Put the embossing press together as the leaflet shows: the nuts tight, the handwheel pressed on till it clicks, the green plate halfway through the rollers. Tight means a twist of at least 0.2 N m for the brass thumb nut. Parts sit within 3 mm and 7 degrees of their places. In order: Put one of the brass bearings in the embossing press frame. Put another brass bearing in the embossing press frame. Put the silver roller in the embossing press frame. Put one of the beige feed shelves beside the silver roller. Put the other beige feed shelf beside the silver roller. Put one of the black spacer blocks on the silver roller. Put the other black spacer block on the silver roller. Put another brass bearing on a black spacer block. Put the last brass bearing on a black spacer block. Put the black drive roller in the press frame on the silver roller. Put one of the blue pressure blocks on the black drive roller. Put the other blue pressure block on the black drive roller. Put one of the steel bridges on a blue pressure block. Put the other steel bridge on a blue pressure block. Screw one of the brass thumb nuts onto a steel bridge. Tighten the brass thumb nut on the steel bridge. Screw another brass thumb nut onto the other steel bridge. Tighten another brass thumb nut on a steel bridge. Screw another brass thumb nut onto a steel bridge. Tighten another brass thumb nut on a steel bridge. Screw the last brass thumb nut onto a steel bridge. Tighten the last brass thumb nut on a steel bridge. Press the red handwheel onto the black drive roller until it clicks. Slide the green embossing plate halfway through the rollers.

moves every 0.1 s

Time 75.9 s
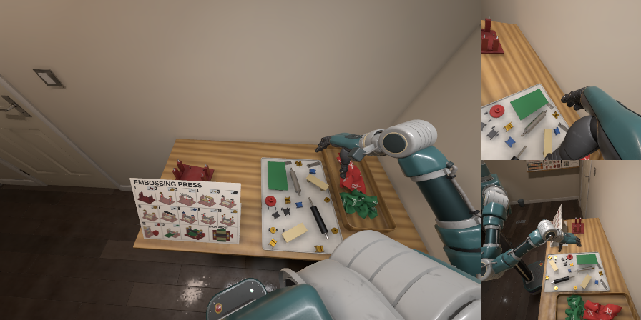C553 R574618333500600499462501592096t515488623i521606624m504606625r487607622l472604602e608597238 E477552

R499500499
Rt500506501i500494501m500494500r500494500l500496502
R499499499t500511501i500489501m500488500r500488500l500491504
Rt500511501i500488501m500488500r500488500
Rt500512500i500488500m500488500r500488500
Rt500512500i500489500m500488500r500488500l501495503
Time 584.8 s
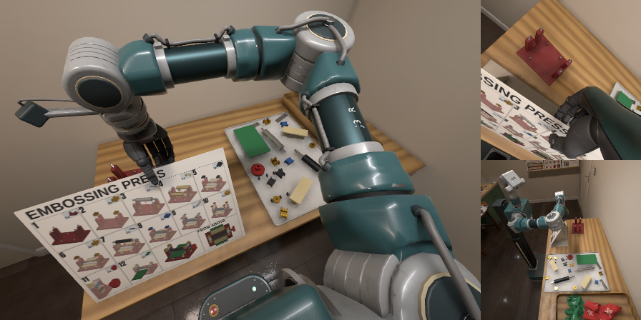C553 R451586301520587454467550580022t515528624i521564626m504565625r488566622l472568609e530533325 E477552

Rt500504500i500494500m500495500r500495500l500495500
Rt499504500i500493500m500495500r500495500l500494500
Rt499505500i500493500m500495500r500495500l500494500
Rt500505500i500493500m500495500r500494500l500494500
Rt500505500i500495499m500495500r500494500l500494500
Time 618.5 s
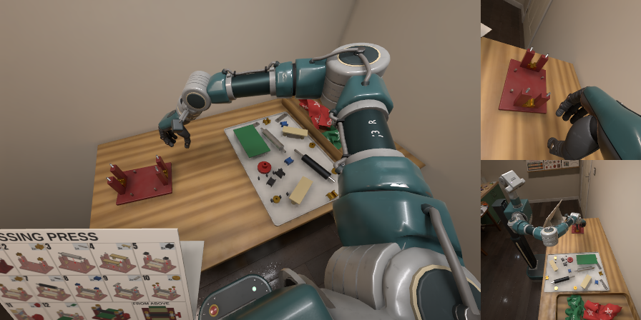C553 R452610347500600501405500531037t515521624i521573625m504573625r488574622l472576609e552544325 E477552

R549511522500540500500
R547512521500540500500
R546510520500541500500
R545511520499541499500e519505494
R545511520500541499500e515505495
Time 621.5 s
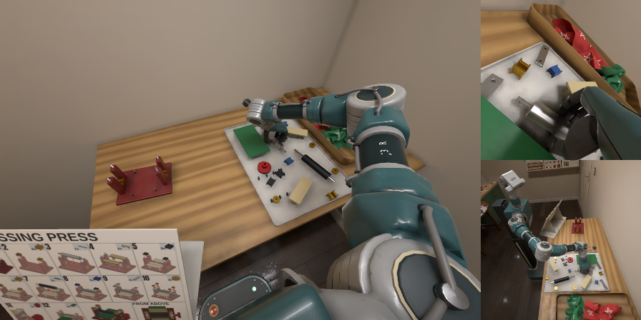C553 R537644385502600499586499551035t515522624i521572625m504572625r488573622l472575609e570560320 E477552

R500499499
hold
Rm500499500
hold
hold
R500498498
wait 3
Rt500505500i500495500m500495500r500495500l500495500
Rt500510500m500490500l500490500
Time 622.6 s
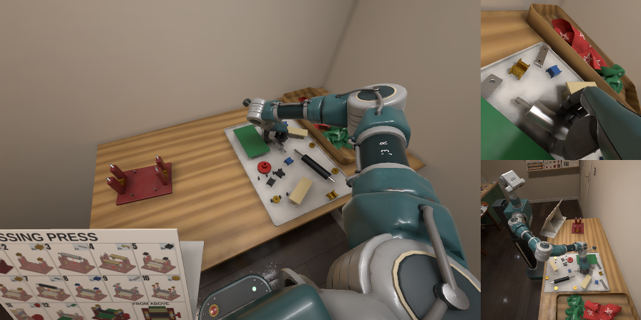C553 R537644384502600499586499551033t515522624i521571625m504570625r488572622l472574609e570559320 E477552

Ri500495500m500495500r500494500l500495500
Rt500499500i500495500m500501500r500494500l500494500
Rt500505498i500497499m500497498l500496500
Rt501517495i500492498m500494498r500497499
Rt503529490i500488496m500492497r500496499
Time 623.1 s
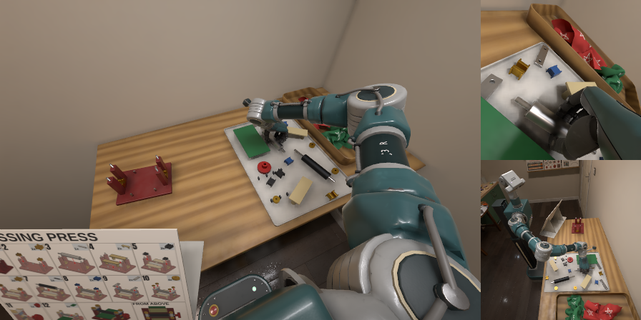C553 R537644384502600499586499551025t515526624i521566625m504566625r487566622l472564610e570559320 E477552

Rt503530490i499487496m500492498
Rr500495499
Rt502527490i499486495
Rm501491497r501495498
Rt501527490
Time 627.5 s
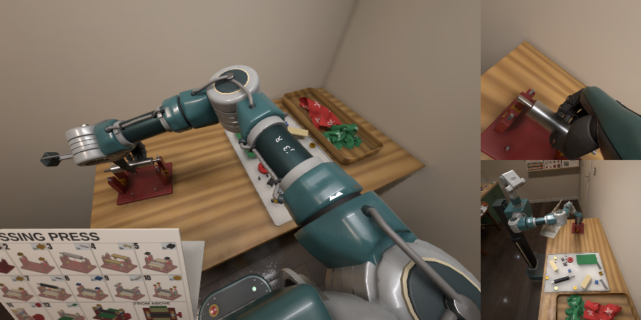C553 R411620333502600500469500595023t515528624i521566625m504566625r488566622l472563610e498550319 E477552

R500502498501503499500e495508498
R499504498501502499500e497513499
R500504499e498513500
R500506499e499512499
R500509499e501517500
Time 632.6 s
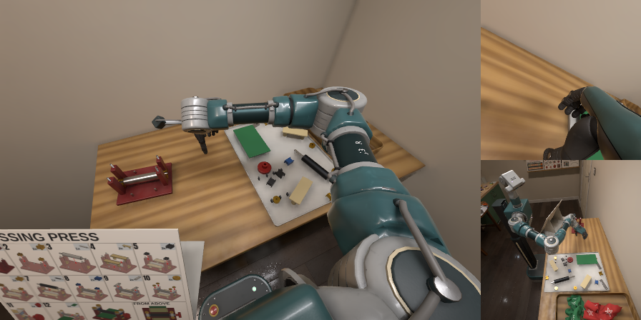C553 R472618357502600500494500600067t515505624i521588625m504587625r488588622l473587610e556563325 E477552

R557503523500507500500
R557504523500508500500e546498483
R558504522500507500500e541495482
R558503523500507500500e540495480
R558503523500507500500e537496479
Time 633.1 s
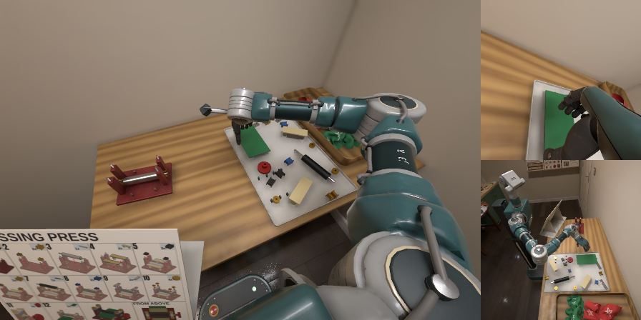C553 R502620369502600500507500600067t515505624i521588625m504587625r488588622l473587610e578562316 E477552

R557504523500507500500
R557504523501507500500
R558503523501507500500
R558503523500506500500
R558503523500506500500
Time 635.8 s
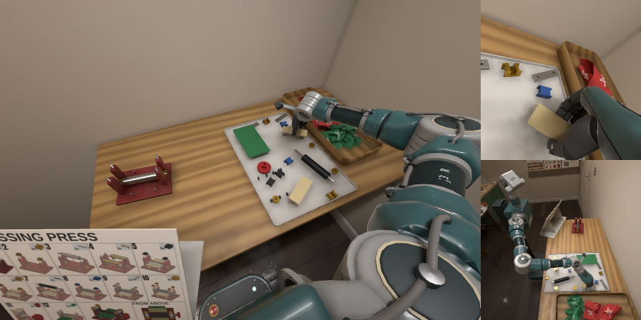C553 R561638392501600499527501596038t515520625i521572626m504572626r488572621l473574609e596564301 E477552

R500502498t501505499i500495499m500497499r500494500l500494500
Rt501512498i500494499m501497499
Rt501515497i500494499r500499500
Rt500516497i500492499m500495499r500499500
Rl500498500
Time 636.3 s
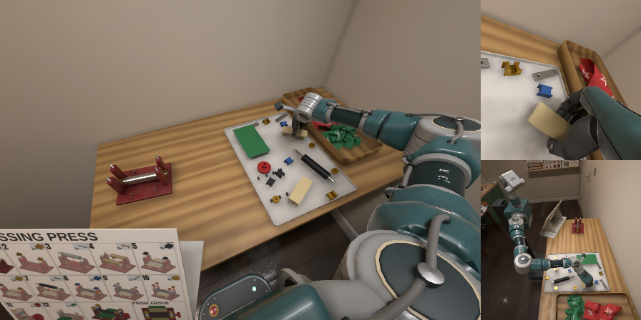C553 R561639392501600499527501596035t516520624i521571626m504571625r487570622l473568609e596564301 E477552

Ri500491498r500498499
hold
hold
R489489496500499500500
R476478492500498500500
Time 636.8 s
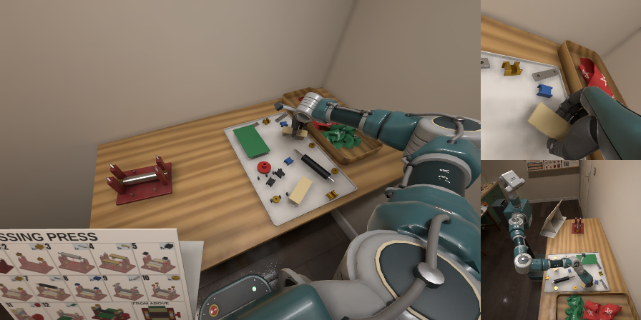C553 R560638392501600498527501596035t515520624i521570625m504570625r487569621l473567609e596564301 E477552

R458476486501496500500
R444483480500495500500
R437488479500495500500e484500515
R435489479500494500500e480500518
R436489479500494500500e477502519
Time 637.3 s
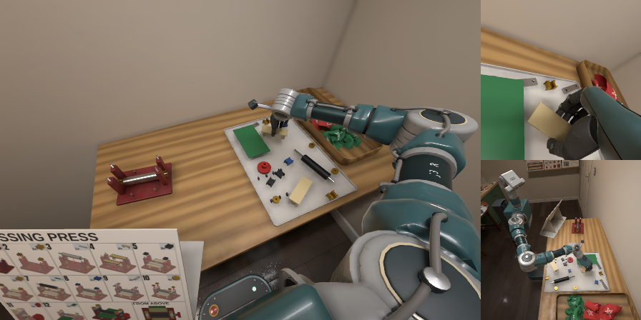C553 R533629384501600499519500598035t515520624i521570625m504570625r487569621l473567609e591563307 E477552

R437489478500493501500e475503519
R437489478500493501500e471503520
R437489478500493501500e469501520
R436488479499492501500
R436488479499492501500
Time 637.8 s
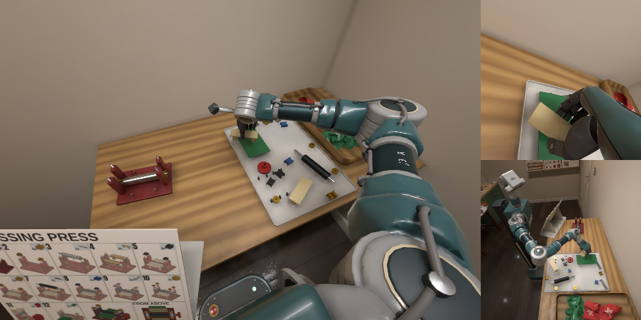C553 R500624374500600499507501600035t515520624i521570625m504570625r487569621l473567609e575564317 E477552

R436489479500492501500
R437489478500492501500e455499517
R437489478500492501500e453497515
R437488479500492501500e452499512
R437489478500492501500t499515497r501499500e450500509
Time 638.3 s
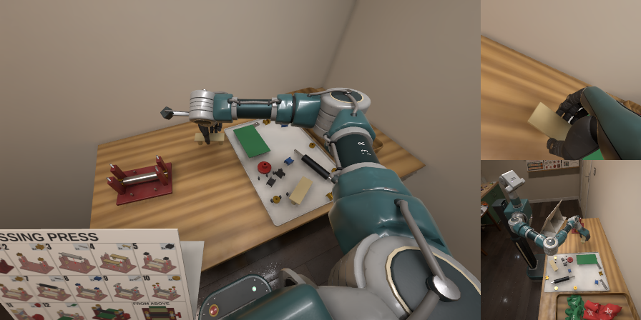C553 R467618363499600499492501600035t515520624i521570625m504570625r487569621l473567609e552564326 E477552

R437489479500493501500e448498506
R437489478500493500500e446497503
R437489478500493500500e445497499
R436489478500493501500e445495496
R436489479500493501500
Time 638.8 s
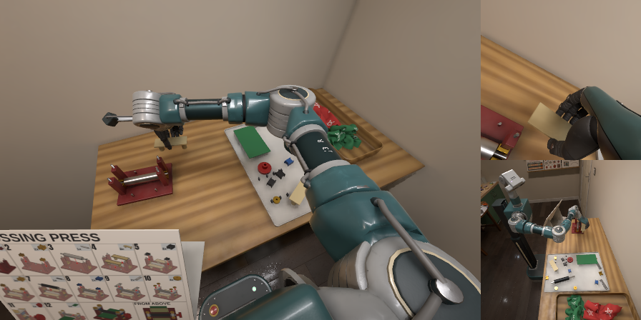C553 R434613353498600498480502598035t515520624i521570625m504570625r488570622l473567609e524562327 E477552

R437493479500494501500
R440499480500494501500
R452522483500495501500
R467542488501496501500e469521484
R485549494e484523489
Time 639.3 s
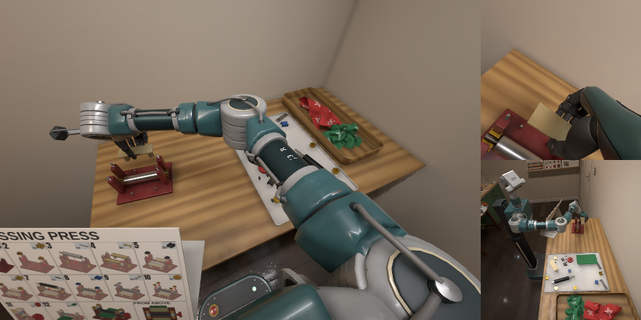C553 R408619345498600497470502595035t514520624i521570625m504570625r488570622l473567609e501566319 E477552

R496540498501499501500e494518494
R501525500e499514497
hold
hold
hold
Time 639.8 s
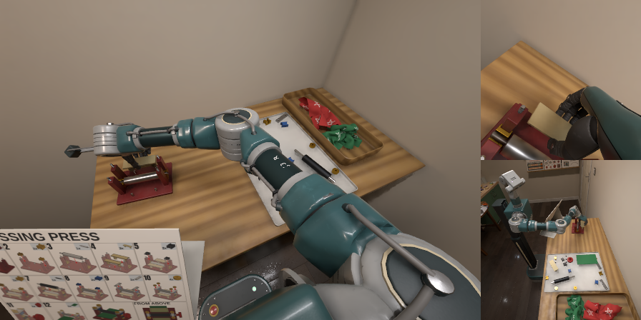C553 R406630345497600498469501595035t514520624i521570625m504570625r488570622l473567609e499571317 E477552

hold
hold
R502500500
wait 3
R500501497
R500503497499501501500t501515497
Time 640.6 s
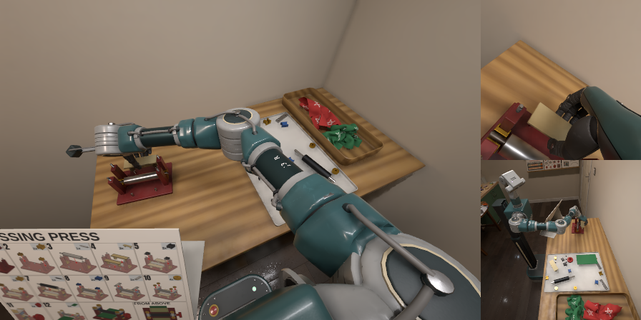C553 R407631345497600498469501595035t514520624i521570625m504570625r488570622l473567609e499572318 E477552

R500504497
R500505499
R500507499
R500509499
R500509498
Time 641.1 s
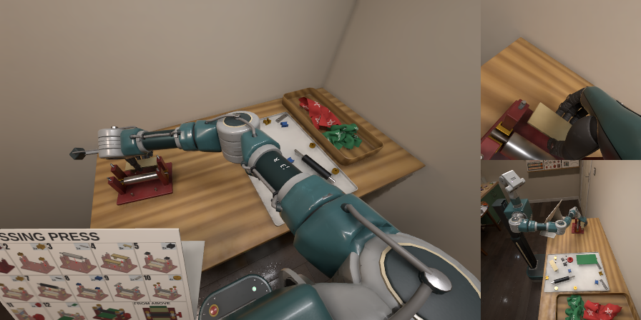C553 R407634345496600497470501595035t515520624i521570625m504570625r488570622l473567609e499574317 E477552

R499508497
hold
hold
hold
R500500499t501511498i500494499m501497500
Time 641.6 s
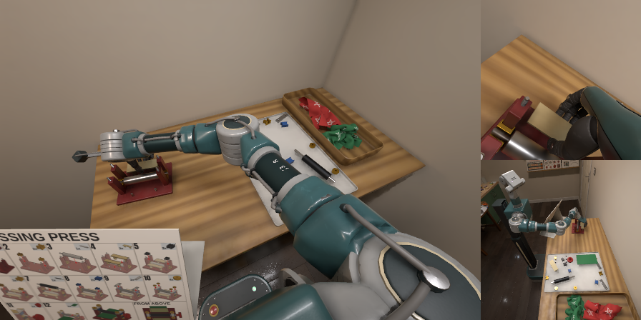C553 R407636344496600497470501595035t515520624i521570625m504570625r488570622l473567609e499575317 E477552

Rt500504500i500498500m500499500r500499500
Rt500499500i500501500m500501500r500501500l500501500
Rt500499500i500501500r500502500l500502500
Rt500498500i500502500m500502500r500503500l500503500
R500499499t500498500i500502500m500503500r500503500l500503500
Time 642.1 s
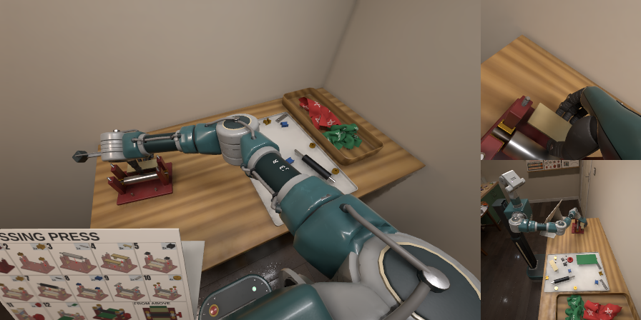C553 R407636345496600497470501595039t515518625i521573626m504572626r488572622l473568609e499575317 E477552

Rt500495500i500506500m500507500r500507500l500507500
Rt500491500i500511500m500511500r500512500l500514500
Rt500487500i500513500m500513500r500514500l500517500
Rt500487500
Rt500487499
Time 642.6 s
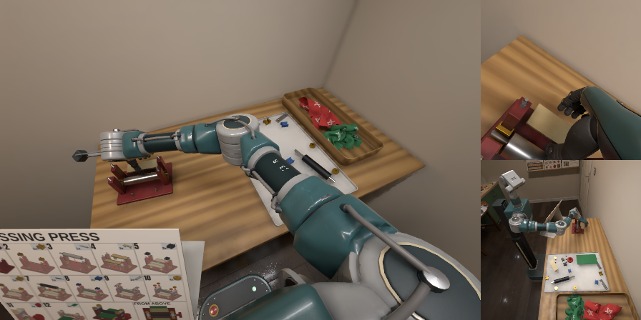C553 R407636345496600497470501595059t516512625i521587626m504586626r488587622l472587609e499575317 E477552

Rt499486499
Rt499486499l500501500
Rt499485499
Rt499485498l500501500
Rt499484498l500501500
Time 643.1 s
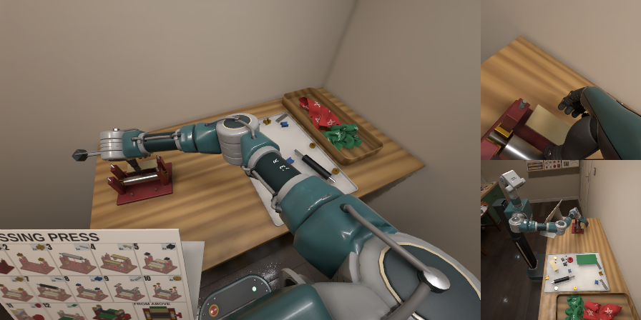C553 R407636345496600497470501595064t516509625i521588626m504588626r488588622l472590609e499574317 E477552

R500499496t498484498
R500485495t498484498
R501468495
R504451496501499500500t499494499e507476508
R511445497501498500500t501508502r499500500e512471511
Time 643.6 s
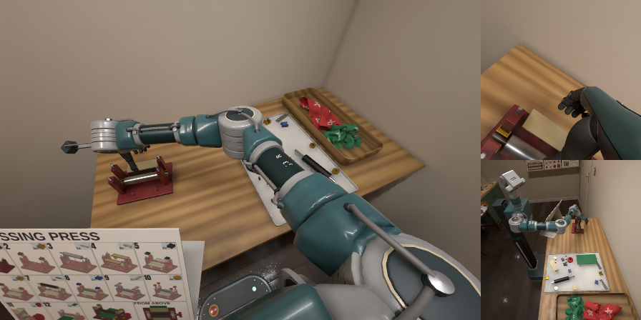C553 R407624344496600498470501595079t514493622i521588626m504588626r488588622l472590609e501569319 E477552

R528454495500496500500t501512502e530476516
R546470492500495499500e545486518
R558488490500495499500e557495517
R561499488500494499500t500502500e562500513
R562506488499493499500e563504508
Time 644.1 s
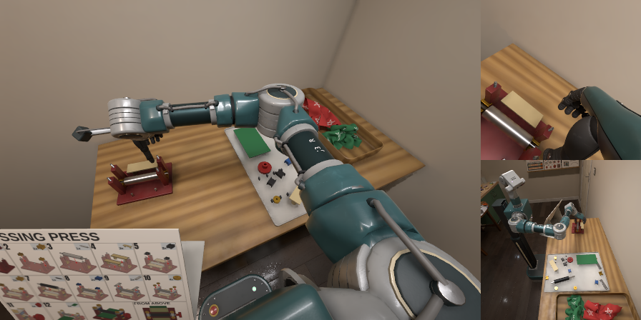C553 R429611340496600498462500593067t515505624i521588626m504588626r487588622l472590609e524562327 E477552

R562507488500492499500e565503503
R562507488500492499500e567501498
R562507488500492499500
R561507488500492499500
R561508488500492498500
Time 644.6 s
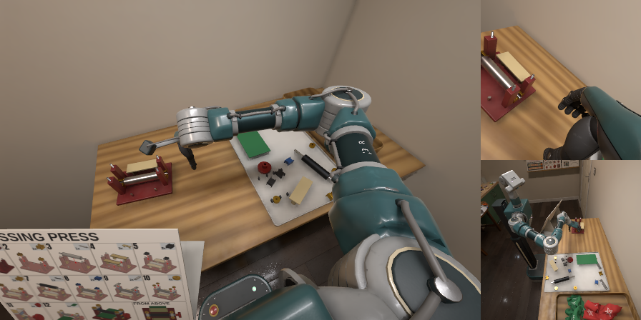C553 R461614334497600498450500586067t515506624i521588626m504588626r487588622l472590609e558563324 E477552

R561507488500491498500
R561507488500491499500e567493467
R561506487500492499500
R561506487500492499500
R561506488500492499500
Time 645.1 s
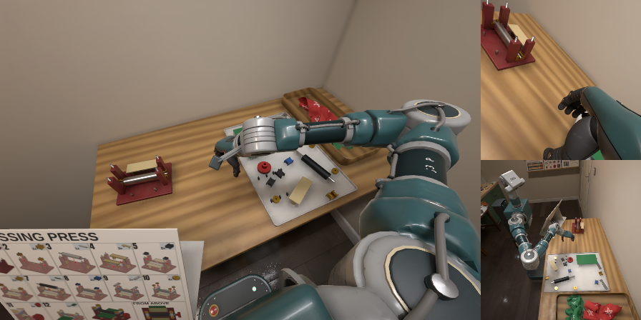C553 R493617328499600498437501578067t515506624i521588626m504588626r487588622l472590609e592561306 E477552

R561506489500492499500
R561506488500492499500
R561507488500492499500
R561506488501493499500
R560506489501494499500
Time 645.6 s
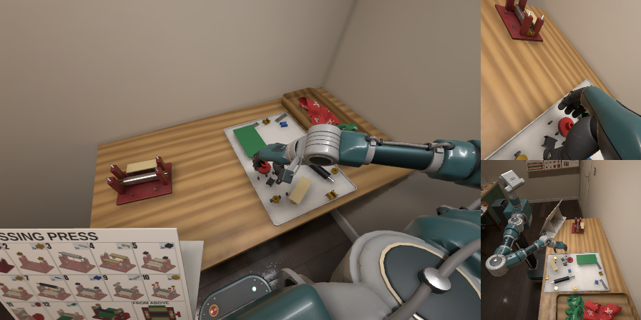C553 R525621322500600499427501568067t515506624i521588626m504588626r487588622l472590609e615554271 E477552

R559507489500494499500e517485434
R556509490500494500500
R545512492500496500500
R532515494500497499500
R516510497
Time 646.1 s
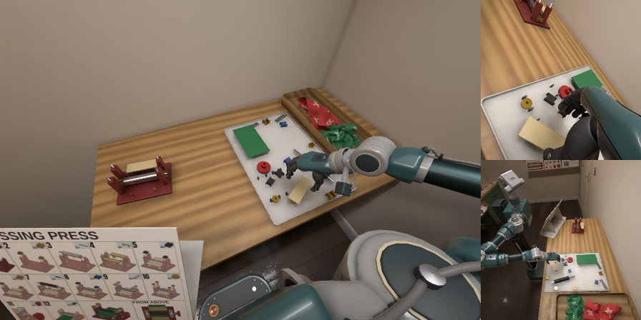C553 R550626318500600499422501562067t515506624i521588626m504588626r487588622l472590609e619547247 E477552

hold
R499500500
hold
hold
hold
R498500499
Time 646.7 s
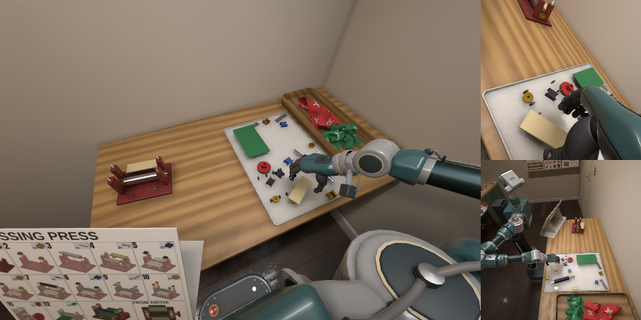C553 R552627318501600499421501562067t515506624i521588626m504588626r487588622l472590609e619547246 E477552

R497500500
hold
hold
R499500499
hold
R499505499t500505500i500496500m500494500r500495500l500495500
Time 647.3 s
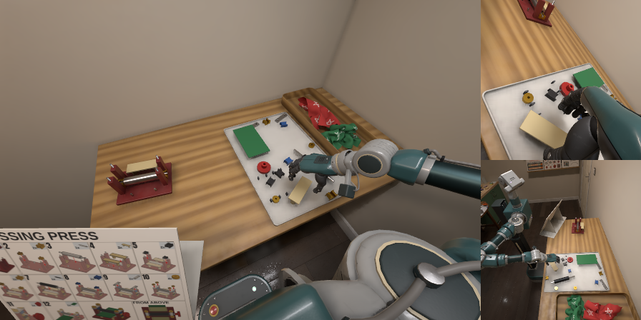C553 R552627318501600499421501562067t515506624i521588626m504588626r487588622l473590609e619547247 E477552

R499515499t500511500i500490500m500489500r500489500l500490500
R500522500t500512500i500490500m500488500r500488500l500491500
R499523500t500511500i500489500m500487500r500488500l500494499
R499519499501500500500t500510500i500495500m500494500r500495500l500493499
R498513499t500502500i500494500m500495500r500494500l500497500
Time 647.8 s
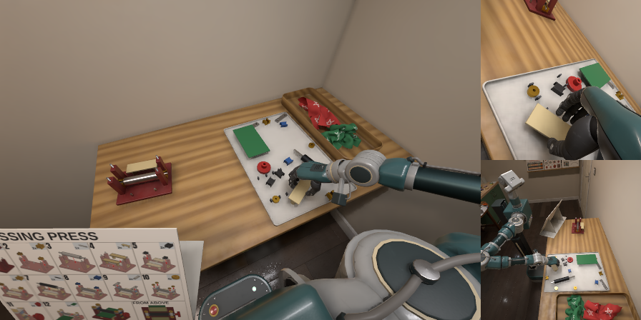C553 R552637317501600500421501561038t515520625i521574626m504572626r487573622l473575609e619548252 E477552

R499507499t500498500i500498500m500499500l500497500
R499504499t500504499i500496499m501496499r500494500l500493500
Rt501510498i500496499
Rt501512498i500496499r501498499
Rt501513498i500495499m500496499r501497499l500498500
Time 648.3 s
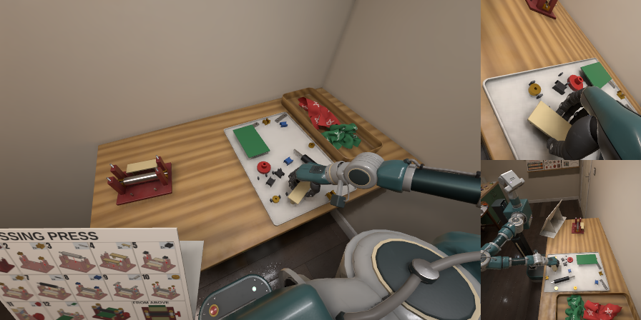C553 R552639318501600500421501561036t516520624i521571625m504570625r488569622l473567609e619548253 E477552

Rt500514498i500494499
Rt500515497i500493499m500495499r500498500l500499500
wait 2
R496484500e501502491
R489468501500501500500
R469467504500503500500
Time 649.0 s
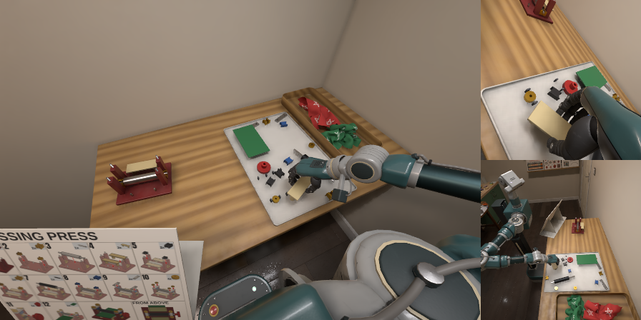C553 R549630318501600500422501562035t516521624i521572626m504571626r487569622l473567609e619548250 E477552

R449479508500504500500i499492498r500496499
R436488512500505500500
R434490513500506501500
R434490512500508501500
R434491510500508501500
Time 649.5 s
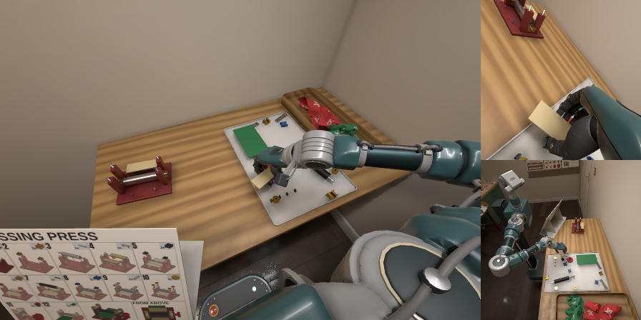C553 R517624325500600499429501570035t516521624i521571625m504570626r487569622l473567609e613556278 E477552

R434491509500508501500e457511570
R435491509500508501500e450509565
R435490508500508500500
R434491504500508500500
R434490502500508501500
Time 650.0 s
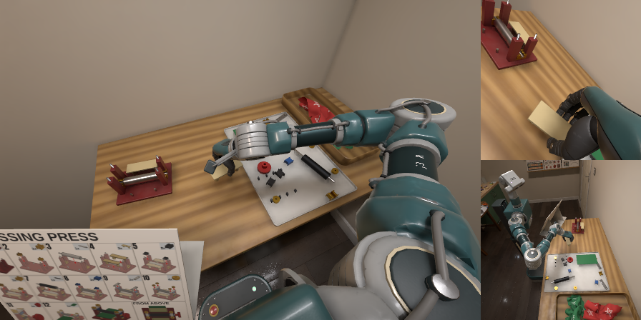C553 R484620329500600499440501580035t516521624i521571625m504570626r487569622l473567609e585561311 E477552

R434489500500509501500e429505538
R435489497500509501500e428500531
R434489495501508500500t499514497i500493499
R435489492501507500500
R435489489500507501500
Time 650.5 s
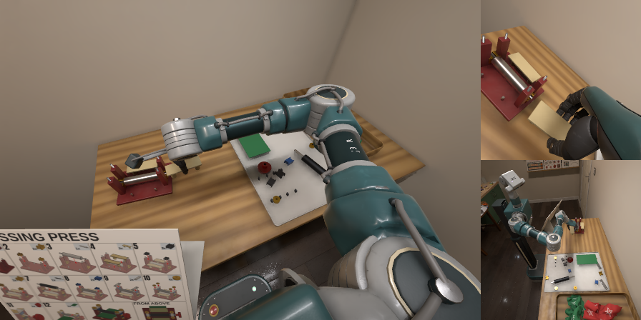C553 R450615328499600499452500588035t516521624i521571625m504570626r487569622l473567609e547563327 E477552

R436489487500508501500e428498502
R437490485500507500500e429495496
R436492484501507500500e431497490
R439501484501506501500e435503484
R452522488500506501500e450513483
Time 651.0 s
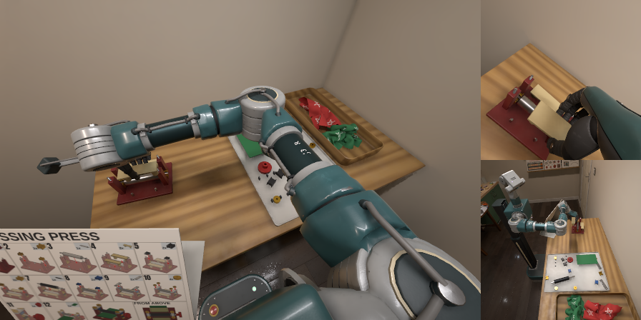C553 R418613322499600500463500593035t516520624i521571626m504570626r487569622l473567609e511562324 E477552

R468541492500505501500t498515497m500495498e468522485
R485547497e483526489
R496540499501501501500e496522494
R502524500
R502509499
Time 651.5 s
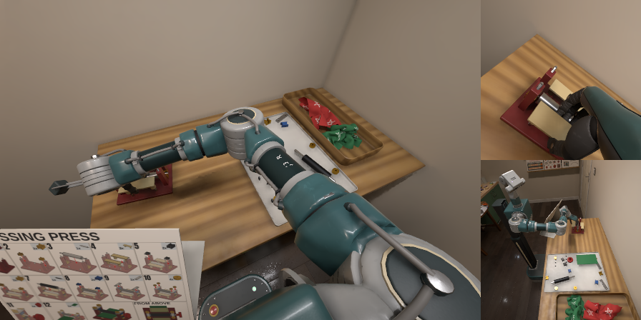C553 R413631321498600500467499594035t515520624i521571625m504570625r487569622l473567609e502572319 E477552

R500500499
hold
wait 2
R501499499
hold
R501499499
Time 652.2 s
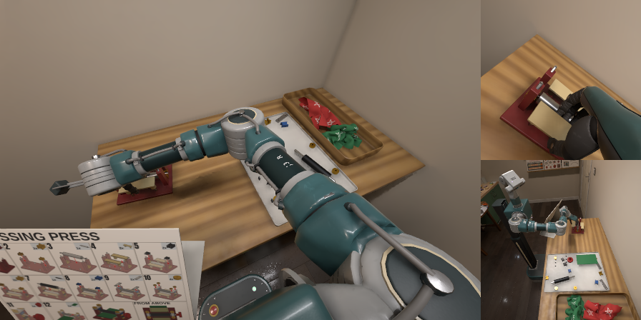C553 R413631321498600500467499594035t515520624i521571625m504570625r487569622l473567609e502572319 E477552

hold
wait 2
R500502499
R500504499500499500500
R500506499
R500506499
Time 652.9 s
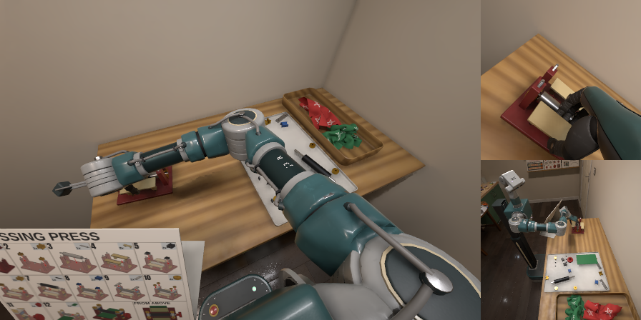C553 R413632321498600500466499594035t515520624i521571625m504570625r487569622l473567609e503573319 E477552

R500508499
R500509498
R500509498
R499507499
hold
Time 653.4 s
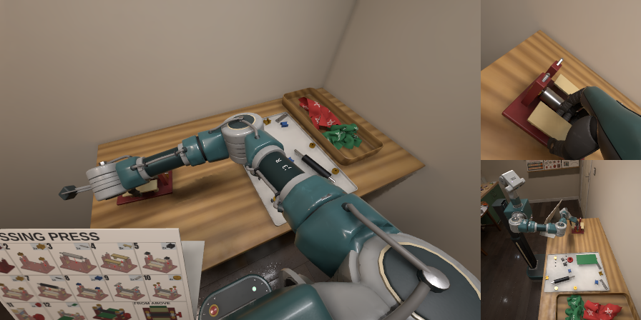C553 R413637320498600500466499594035t515520624i521571626m504570625r487569622l473567609e502575318 E477552

hold
R500500499
hold
Rt499511498i501495499m500497499r501498499
Rt500504500i500498500m500499500r500499500
Rt500499500i500501500m500501500r500501500l500501500
Rt500499500i499502500l500502500
Rt500499500i500502500m500502500r500502500l500503500
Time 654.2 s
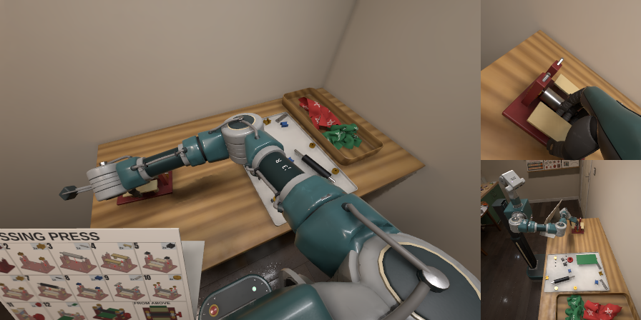C553 R413637321498600500466499594039t515518625i521573626m504571625r487570622l473568609e502576318 E477552

Rt500498500i500503500m500503500r500503500l500503500
Rt500495500i500505500m500508500r500507500l500507500
Ri500506500m500510500r500509500l500511500
Rt500498500i500504500m500510500l500510500
Rm500509501
